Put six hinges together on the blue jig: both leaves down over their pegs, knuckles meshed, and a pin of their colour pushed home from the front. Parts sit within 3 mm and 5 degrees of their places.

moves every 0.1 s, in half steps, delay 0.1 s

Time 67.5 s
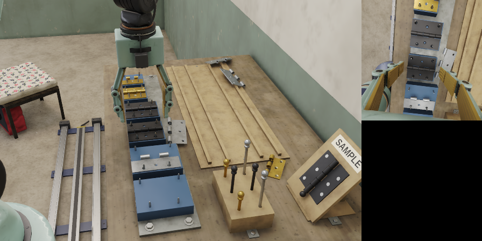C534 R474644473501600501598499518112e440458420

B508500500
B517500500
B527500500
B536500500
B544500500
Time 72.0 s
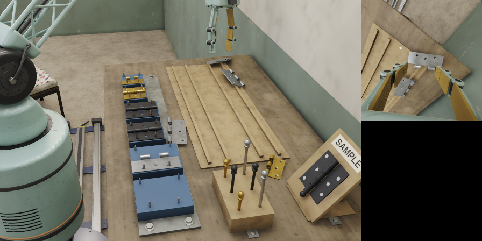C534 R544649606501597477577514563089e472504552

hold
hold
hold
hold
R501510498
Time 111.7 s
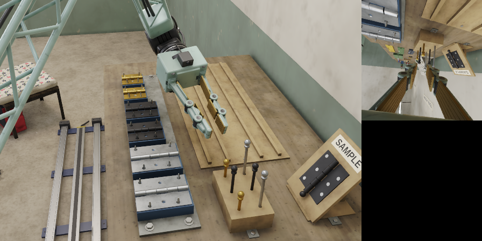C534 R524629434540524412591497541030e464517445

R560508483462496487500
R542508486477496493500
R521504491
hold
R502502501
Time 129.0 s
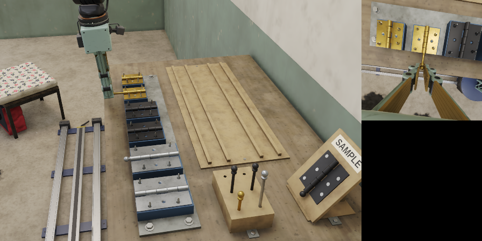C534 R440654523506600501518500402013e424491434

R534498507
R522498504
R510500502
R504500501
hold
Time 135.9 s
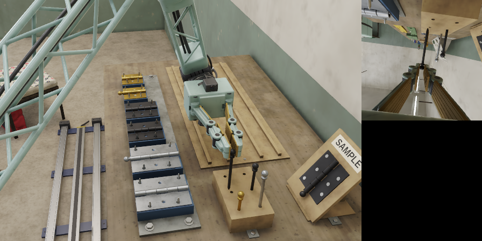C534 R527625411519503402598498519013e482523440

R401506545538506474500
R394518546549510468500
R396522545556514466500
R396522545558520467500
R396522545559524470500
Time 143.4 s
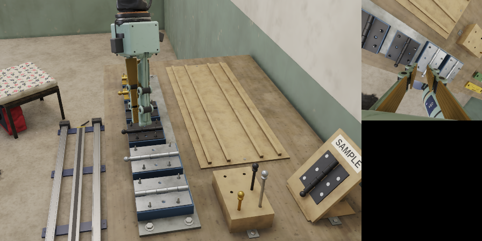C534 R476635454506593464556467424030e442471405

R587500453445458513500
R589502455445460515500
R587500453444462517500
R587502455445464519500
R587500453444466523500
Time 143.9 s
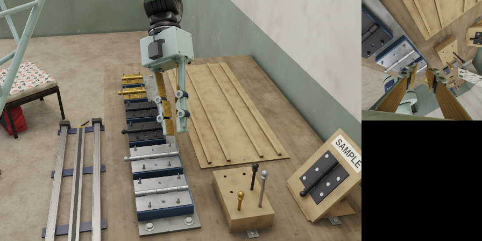C534 R499635442512570430583454468030e455489423

R589500454442470527500
R589502455443474529500
R587502453443476531500
R586502452443480531500
R585504454444482532500
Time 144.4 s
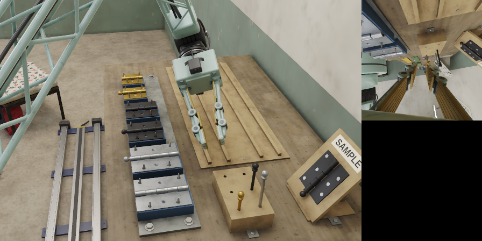C534 R522634429515535408597475506030e472513438

R586506452452486528500
R576508455461490521500
R555510464476494512500
R535510477488494504500
R515502489496496500500
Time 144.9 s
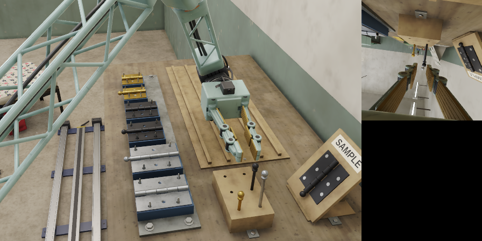C534 R540636419516508402599500516030e488533443

R506502496
hold
hold
R501500498
R503502486
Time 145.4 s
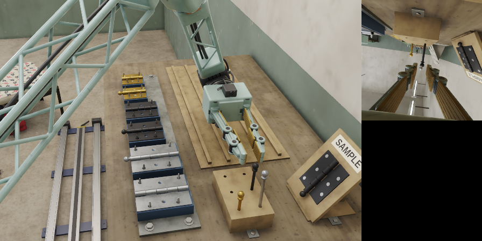C534 R541636418518507402598500518030e489534443

R505502472
R506502468
R505502476500500500470
R503502488
hold
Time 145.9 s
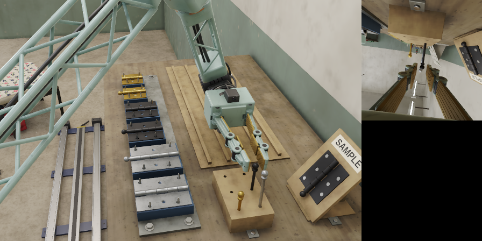C534 R542637412518507402598500518030e491532440

hold
hold
hold
hold
hold
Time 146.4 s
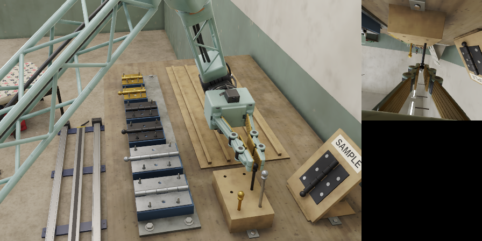C534 R542637412518507402598500518013e491532440

R500498500
R500486500
R500470500
R500452500
R497444503
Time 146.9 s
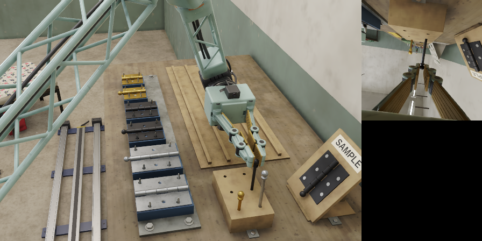C534 R542632412518507402598500518013e490530439

R474450516503500497500
R447464531507500494500
R418486549516502487500
R399504559529504477500
R388516565540510471500
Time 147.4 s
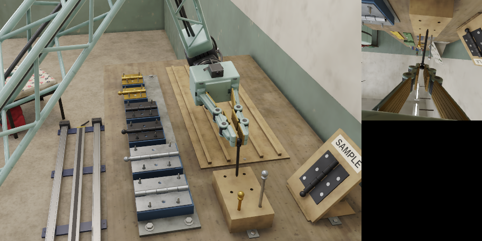C534 R530624419520515403598491518013e480518438

R388520565549514470500
R391522564553518469500
R389522564555520470500
R388522565554524472500
R387522567553526474500
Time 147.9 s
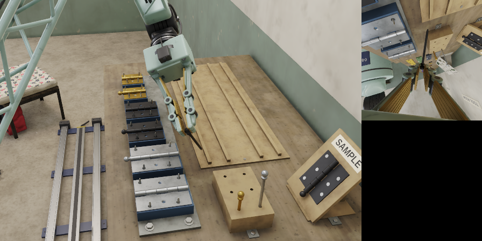C534 R500629436520547414591458498013e458503436

R389522568553528476500
R389522568554530478500
R390522566553534480500
R388520565554536483500
R388520565553536486500
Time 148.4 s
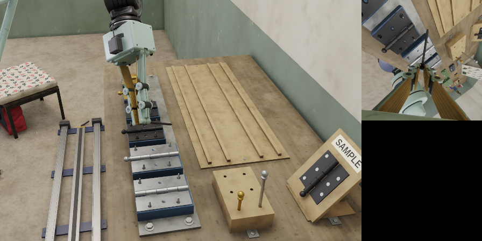C534 R471635454517576437573448456013e439487427

R390520566554538489500
R389520568552540493500
R389520568552540495500
R389520568550540498500
R389522568549540500500
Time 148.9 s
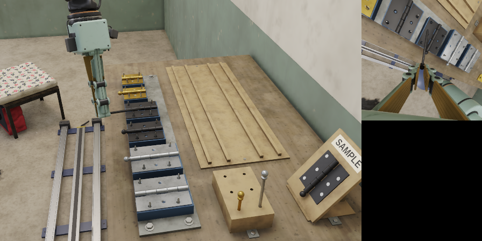C534 R439641473513596474543471414013e420474414

R396528573548540504500
R409540573541534505500
R452552563529524507500
R494558547517512507500
R521542530
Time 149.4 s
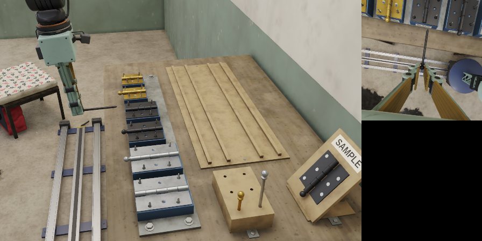C534 R422652489508600499519498402013e413475416

R524518516505502504500
R517504505
hold
hold
hold
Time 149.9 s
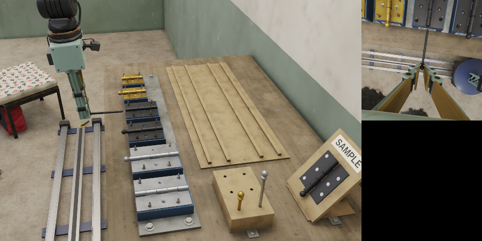C534 R425654491507600501518500402013e416477418

R501498503
R503498503
R506496502
R507496503
R510496502
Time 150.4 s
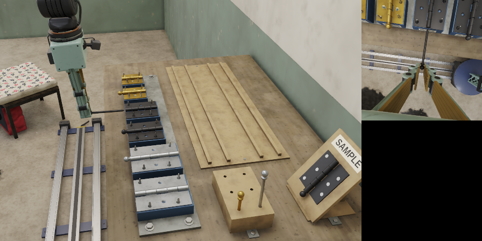C534 R426654492507600501518500402013e416477418

R510498502
R510500502
R510500502
R508500501
hold
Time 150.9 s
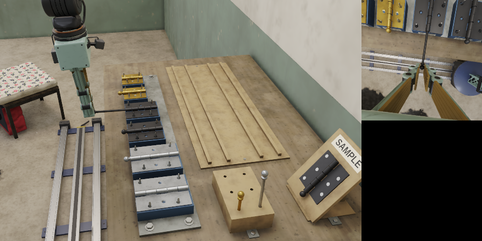C534 R429653492506600501518500402013e418477418

hold
R500500500
hold
R502500501
R510502502501500498500
R525502503501498498500
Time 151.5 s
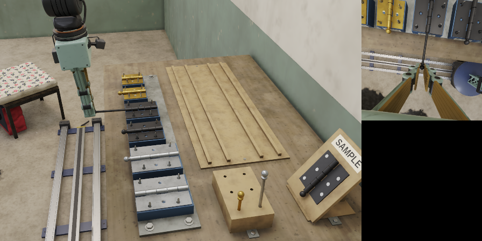C534 R429653492507600501518500402013e418477418

R543502506
R558502510
R570502513501500498500
R570500513
R556498509
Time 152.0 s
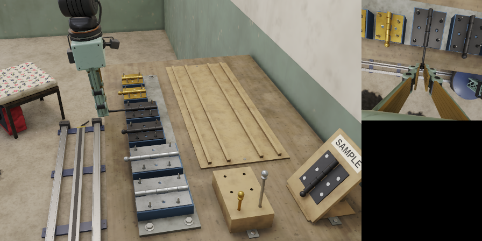C534 R443654495507600501519500402013e427479419

R544500509
R529500507
R520500504
R510500502
hold
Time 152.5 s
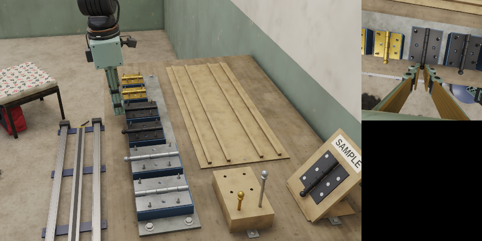C534 R451654496507600502519500402013e431480420

hold
R500500500500500500500
hold
hold
hold
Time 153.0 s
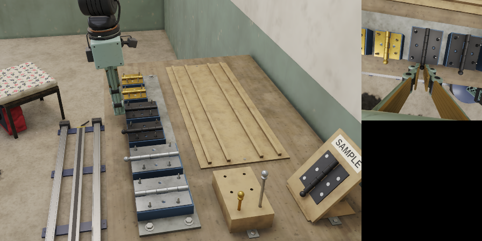C534 R452654496507600502519500402013e431480420

R500500500500500500500
hold
hold
hold
hold
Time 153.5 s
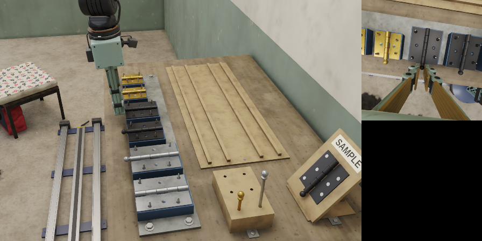C534 R452654496507600502519500402013e431480420

hold
hold
hold
R500500500500500500517
hold
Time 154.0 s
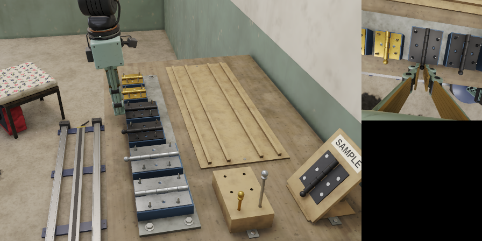C534 R452654496507600502519500402013e431480420

hold
hold
R500498500
R498488499499500497500
R496474499
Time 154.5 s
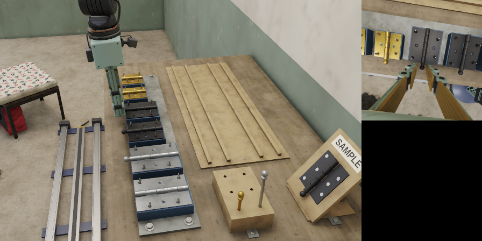C534 R452654496507600502519500402030e431479420

R493448491496496499500
R495422479492492499500
R512408459479482498500
R536414441464472499500
R564442426454464501500
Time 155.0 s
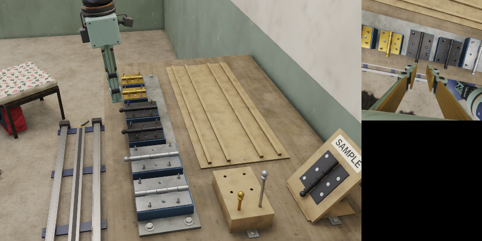C534 R454634488510599490532487406030e429472410

R581468416447460503500
R592490414445460504500
R596500415443460508500
R597500413442460511500
R597502413443462514500
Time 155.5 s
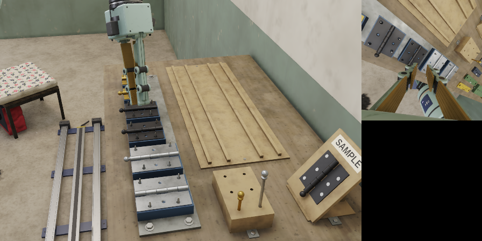C534 R474629468513589456561458433030e437478416

R597502413442464516500
R598500414441466518500
R596500415443470520500
R596500415441472524500
R597502413440474526500
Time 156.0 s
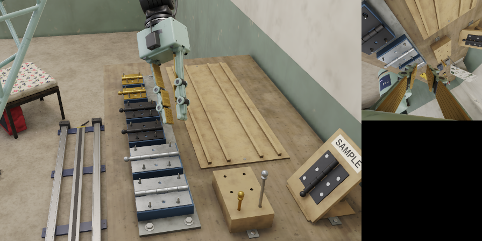C534 R499629446515563424585452477030e453493429

R596502415441476528500
R597498413441478530500
R596500415442482533500
R594502415442486533500
R593502416444490532500
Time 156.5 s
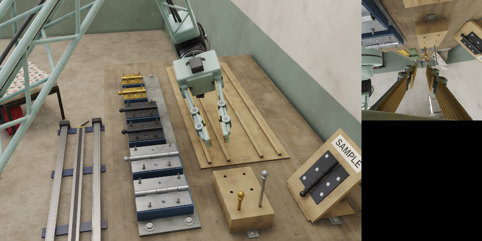C534 R526629421517521404597481513030e477518439

R585506422456492525500
R574510428469494518500
R552508445481496510500
R533508466
R515504484
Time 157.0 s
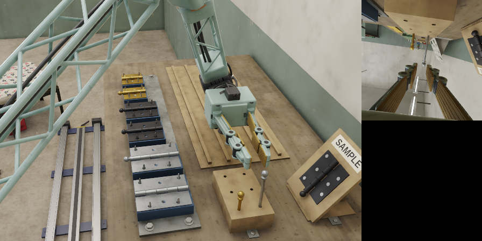C534 R542630406517500401599500517030e492529438

hold
R500502500
hold
hold
hold
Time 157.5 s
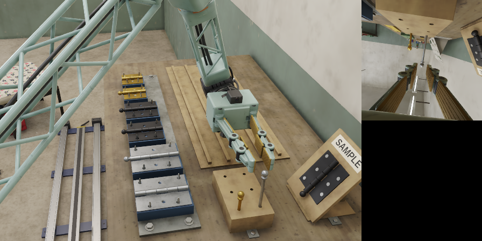C534 R543631405518500402598500518030e493530437

R501500486
R505500472
R507500466
R506502474500500500470
R503500486
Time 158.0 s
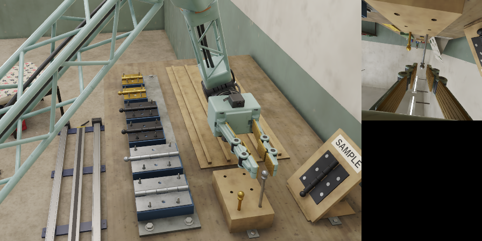C534 R544631399519500402598500519030e494528435

hold
hold
hold
hold
R500498500
R500486500
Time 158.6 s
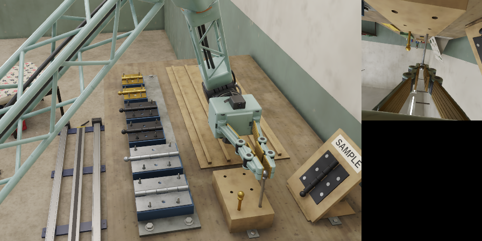C534 R544631398519500402598500519013e495528435

R500470500
R498452499
R493442502
R468446505503500497500
R436458509507502492500
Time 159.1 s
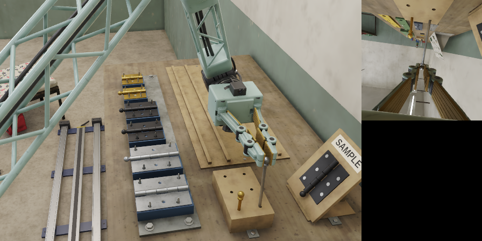C534 R543620398519501402598500519013e492520431

R401474517519502480500
R380490521534506468500
R366498522545510462500
R369504521550516460500
R369510517550522460500
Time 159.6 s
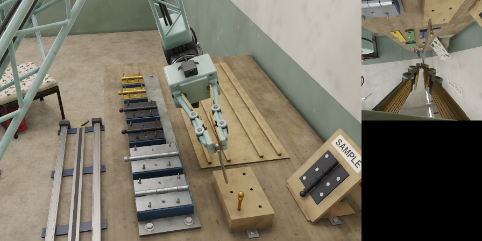C534 R515616403522520405594470515013e470501429

R368518512551524462500
R369524506551528464500
R370530502553530465500
R372536497551534469500
R373540490550536470500
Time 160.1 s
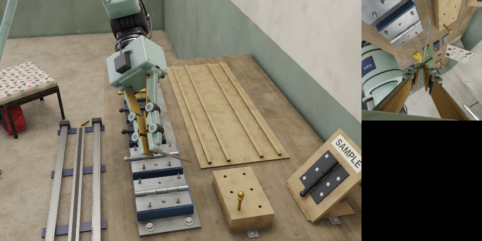C534 R477623405519556419574438474013e442476413

R377546486550540472500
R376548481551542475500
R379552480551542479500
R381554479550544483500
R387564481546546486500
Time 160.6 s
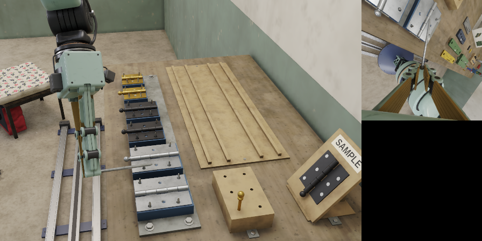C534 R449634400516579440544440433013e427465398

R401572484542544491500
R444576495531532497500
R490572504519520501500
R520550510
R525522508
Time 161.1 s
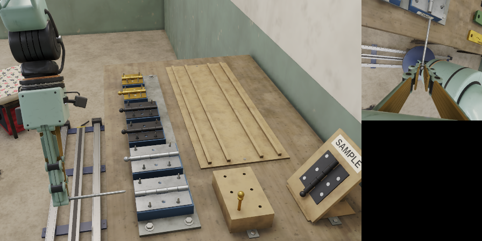C534 R434654398508591459519458411013e422464398

R517504505
hold
hold
R498500499501500498500
hold
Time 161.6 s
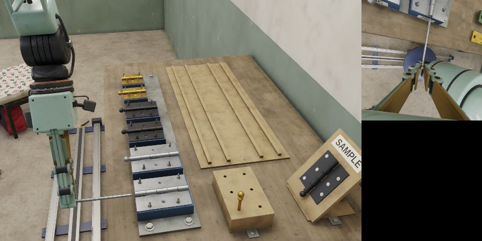C534 R436654399509591460518459411013e423464398

hold
hold
R504500501
R507500503
R509498504
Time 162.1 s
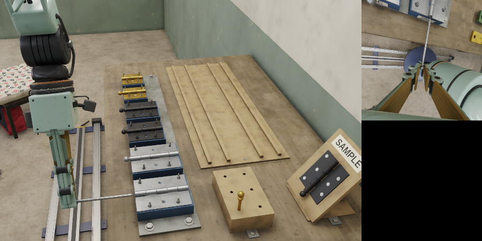C534 R437654399509591460518459410013e424464398

R507498503
R508500501
R510500502
R508500501
R506500500
